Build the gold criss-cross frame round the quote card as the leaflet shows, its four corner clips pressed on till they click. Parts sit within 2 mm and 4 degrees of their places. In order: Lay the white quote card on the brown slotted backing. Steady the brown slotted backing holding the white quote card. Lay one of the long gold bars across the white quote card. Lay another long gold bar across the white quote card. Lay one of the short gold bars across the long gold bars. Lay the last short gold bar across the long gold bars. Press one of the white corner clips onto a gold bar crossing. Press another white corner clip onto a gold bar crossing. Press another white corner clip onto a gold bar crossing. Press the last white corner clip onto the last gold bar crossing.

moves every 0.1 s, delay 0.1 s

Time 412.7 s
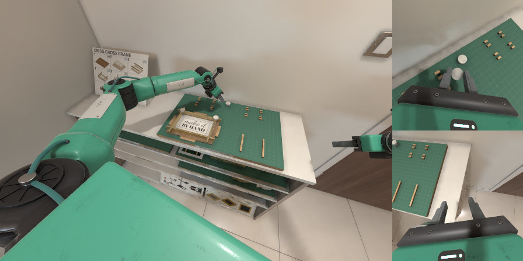C547 R634607328498581558600500503052e654582207 L537627427554580528546500411029e429577360

hold
L498495494
L495491486
L491486473500501500500e481489498
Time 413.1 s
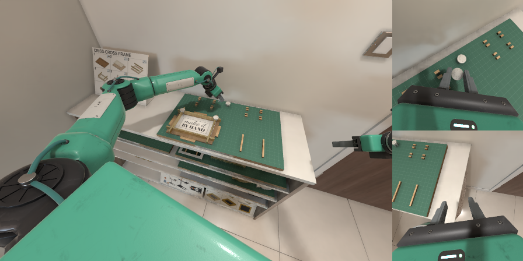C547 R634607328498581558600500503052e653582207 L536625424554580528546500411029e427576359

L487485461e472488495
L485487454500501500500
L484492452
L484495451
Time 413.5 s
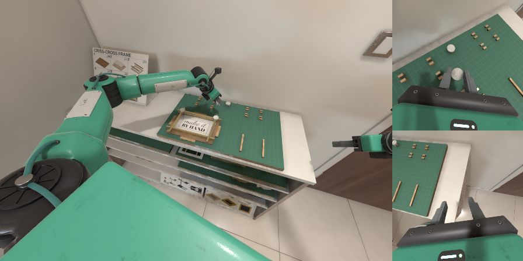C547 R634607328498581558600500503052e654582207 L530620407554579528546500411029e414572357

L483497448499501500500
L484499448500502500500
L484501450
L484502449e480500490
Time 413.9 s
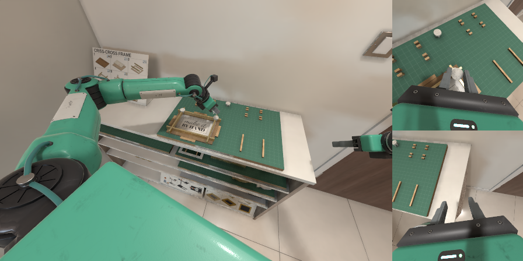C547 R634607328498581558600500503052e654582207 L524620386554579528544501410029e403572352

L483504448499501501500e481500490
L485507452e483502491
L487510458e486504492
L489513467500501500500e491503494
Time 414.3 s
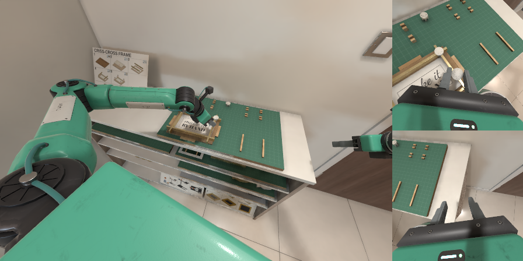C547 R634607328498581558600500503052e654582207 L517623367554580527544501410029e395573348

L492515475e494504496
L495512485e496507497
L498508493e500506499
Le500503500
